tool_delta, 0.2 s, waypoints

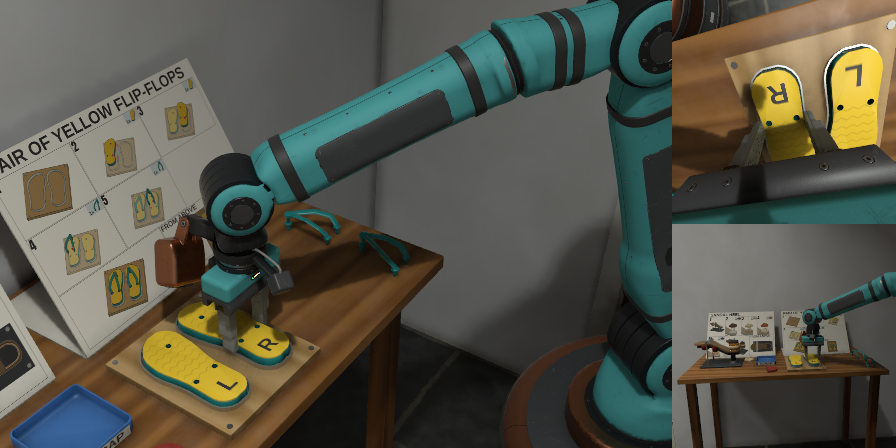R -120 791 900, 0 100 1, -56 1 -83, 55. Camera 827, 0 56 83, 100 -1 0

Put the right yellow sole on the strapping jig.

R500500503500500500486
